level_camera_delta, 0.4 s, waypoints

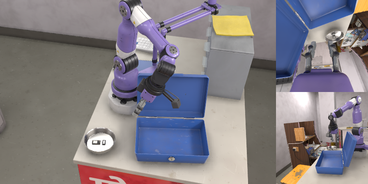R 9 808 804, -39 92 9, -33 -5 -94, 36. Camera 1898, 1 67 74, 100 -1 0

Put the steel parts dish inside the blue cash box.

R478522480510443509492
